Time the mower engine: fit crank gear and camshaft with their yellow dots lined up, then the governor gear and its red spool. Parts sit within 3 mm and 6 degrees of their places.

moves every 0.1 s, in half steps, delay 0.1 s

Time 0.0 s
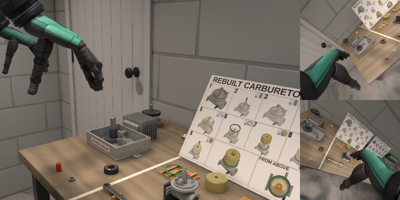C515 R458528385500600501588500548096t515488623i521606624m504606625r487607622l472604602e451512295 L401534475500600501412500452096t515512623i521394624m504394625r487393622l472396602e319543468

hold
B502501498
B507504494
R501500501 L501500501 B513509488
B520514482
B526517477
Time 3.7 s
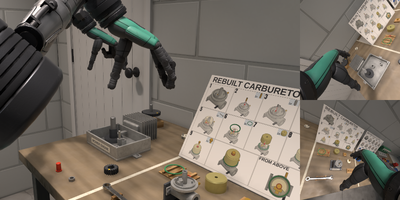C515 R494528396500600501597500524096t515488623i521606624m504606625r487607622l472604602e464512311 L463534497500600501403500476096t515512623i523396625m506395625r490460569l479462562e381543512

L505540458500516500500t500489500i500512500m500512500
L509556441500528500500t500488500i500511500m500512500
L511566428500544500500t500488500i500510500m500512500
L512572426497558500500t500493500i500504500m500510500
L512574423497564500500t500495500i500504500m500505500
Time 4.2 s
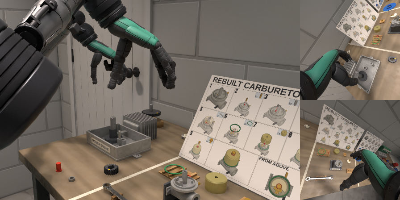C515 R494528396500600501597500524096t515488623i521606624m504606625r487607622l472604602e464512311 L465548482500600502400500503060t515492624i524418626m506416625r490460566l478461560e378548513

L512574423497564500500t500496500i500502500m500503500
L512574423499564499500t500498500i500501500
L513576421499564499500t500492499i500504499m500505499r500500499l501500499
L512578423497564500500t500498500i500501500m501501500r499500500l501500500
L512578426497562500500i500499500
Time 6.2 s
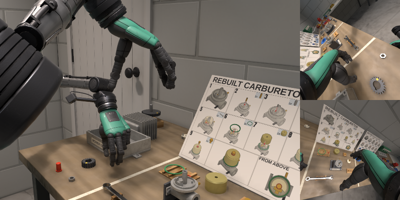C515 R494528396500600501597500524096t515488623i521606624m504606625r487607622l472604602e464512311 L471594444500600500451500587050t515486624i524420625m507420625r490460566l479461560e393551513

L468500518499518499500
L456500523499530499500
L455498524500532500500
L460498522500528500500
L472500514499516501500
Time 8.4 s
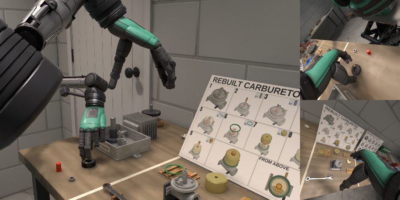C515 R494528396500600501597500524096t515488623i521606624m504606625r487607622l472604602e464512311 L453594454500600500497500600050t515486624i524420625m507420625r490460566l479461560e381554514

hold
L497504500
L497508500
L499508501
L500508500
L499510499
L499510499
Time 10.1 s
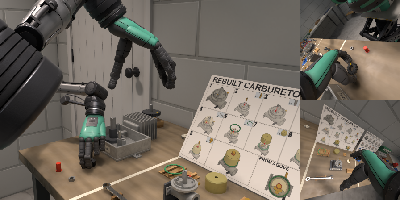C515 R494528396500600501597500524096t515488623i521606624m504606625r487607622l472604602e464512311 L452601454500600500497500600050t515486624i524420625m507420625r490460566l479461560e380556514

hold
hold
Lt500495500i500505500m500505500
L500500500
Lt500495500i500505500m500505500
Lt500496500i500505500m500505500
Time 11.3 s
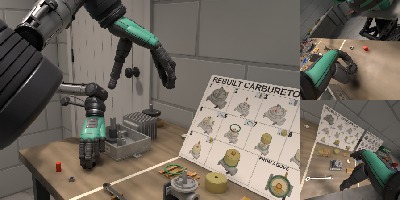C515 R494528396500600501597500524096t515488623i521606624m504606625r487607622l472604602e464512311 L453602454500600500497500600036t516479624i524427625m506427625r490460565l479461558e380556514

L500492500t501473492i499515497m500515496r500500497l501499497
L499482501r500500497
L501462504503496500500r500500497l500500498
L502438511501488499500r500500497l500500498
L508422530500472500500
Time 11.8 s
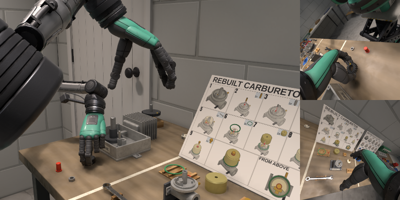C515 R494528396500600501597500524096t515488623i521606624m504606625r487607622l472604602e464512311 L453596455500600501495499600035t515478624i524428625m506428625r490460560l479460554e380555514

L517422552500456500500
L521430569500446500500t502472491r500499498l500499499
L525442582500442500500
L527452591500440500500
L528460592501440501500r499499499l500499499
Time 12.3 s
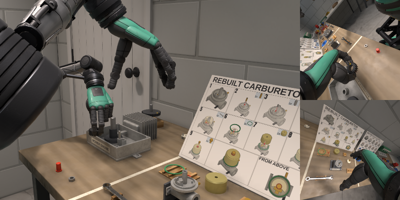C515 R494528396500600501597500524096t515488623i521606624m504606625r487607622l472604602e464512311 L458578472500600500451500587035t515478624i524428626m506428626r491459557l479459552e371555513

L528466592501444501500
L528472592501450499500
L525480579501462499500m499514495r500498499
L519492561501478501500
L513504539
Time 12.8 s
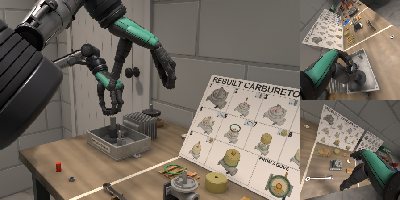C515 R494528396500600501597500524096t515488623i521606624m504606625r487607622l472604602e464512311 L465570495500600500418500558035t515478624i524428626m506428626r490458556l478458551e371554513

L506510519501498499500
L501510504
hold
hold
hold
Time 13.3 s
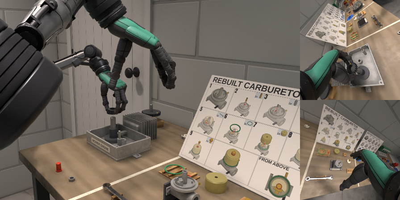C515 R494528396500600501597500524096t515488623i521606624m504606625r487607622l472604602e464512311 L466572499500600500417500556035t515478624i524428626m506428626r490457556l478458551e371555513

hold
L500498500
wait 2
L500500500500502500500
L500502500500506500500
L500506500500510497500
L500508500500510497500
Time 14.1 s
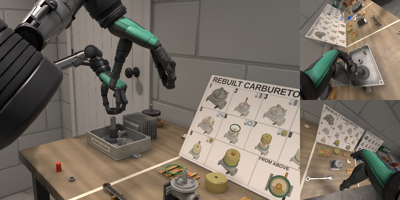C515 R494528396500600501597500524096t515488623i521606624m504606625r487607622l472604602e464512311 L466573499500600500419500559035t515478624i524428626m506428626r490457556l478458551e371555513

L499508501500508500500
L499508499500508500500
L499508499
L500508500t502473492i497515496
L500508500
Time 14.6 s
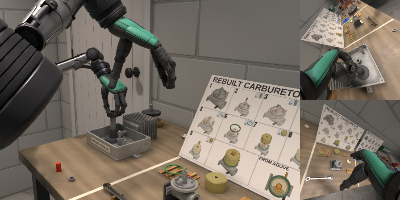C515 R494528396500600501597500524096t515488623i521606624m504606625r487607622l472604602e464512311 L466576499501600500423500564035t515478624i524428626m506428626r490457556l478458551e371555513

L500508500
L500510500
L500510500
L500512500
L500508500
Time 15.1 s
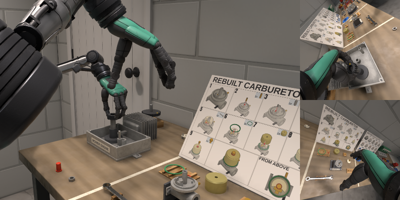C515 R494528396500600501597500524096t515488623i521606624m504606625r487607622l472604602e464512311 L466578499501600500423500564035t516478624i523428625m506428625r490457556l478458551e370555512

L500508500
L500508500
L500510500
L501510501
L501510501
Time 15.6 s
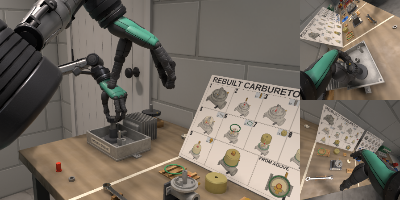C515 R494528396500600501597500524096t515488623i521606624m504606625r487607622l472604602e464512311 L466581499501600501423500564035t516478624i523428625m506428625r490457556l478458551e369556512

L500510500
L500510500t500472491i499515496
L500510500
L500508500
L501508501
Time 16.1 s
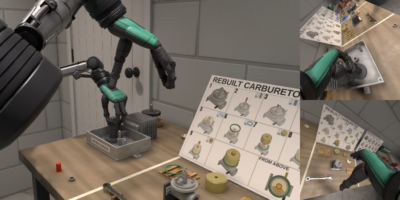C515 R494528396500600501597500524096t515488623i521606624m504606625r487607622l472604602e464512311 L466584499501600500423500564035t516478624i523428625m506428625r490457556l478458551e369556512

L501510501
L501510501
L501510501t500472491m500514495
L500508500
L500506500
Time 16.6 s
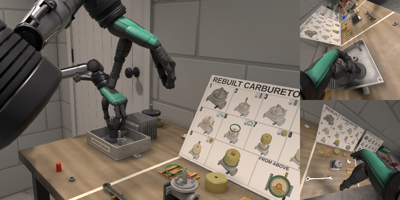C515 R494528396500600501597500524096t515488623i521606624m504606625r487607622l472604602e464512311 L466587499501600500423500564035t516478624i523429625m506429625r490457556l478458551e368556512

L501504501
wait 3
Lt500486497i499507499m500507498
L501498501t499500500i500501500m500501500
Lt500501500i500499500m500499500
Lt500501500i500498500m500498500
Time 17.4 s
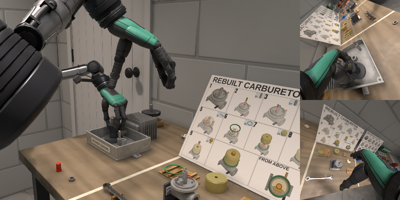C515 R494528396500600501597500524096t515488623i521606624m504606625r487607622l472604602e464512311 L466587499501600501423500564039t516481624i524427626m506427625r490457556l478458551e368556512

Lt500501500i500498500m500498500
L500496500t499502500i500497500m500497500
L500486500t499508500i500491500m500492500r500502504l500501503
L501474501t499512500i500487500m500487500r500501504
L509458513500494500500t500515500i500484500m500484500r500502507l501502506
L520448528500484500500t500516500i500484500m500483500
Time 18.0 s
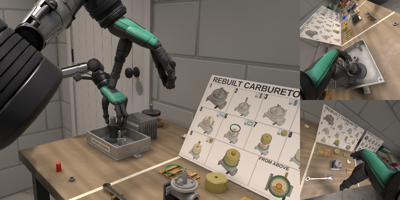C515 R494528396500600501597500524096t515488623i521606624m504606625r487607622l472604602e464512311 L467583500501600500423500563060t515491625i524415626m506416626r490458559l478459554e370555512

L533454546500460500500t500514500i500489500m500486500r500500503l500500503
L543468561500438500500i500492500r500500502l500500502
L546478564500426500500r500500502l500500502
L543482561500422500500
L542482559500422500500r500500502
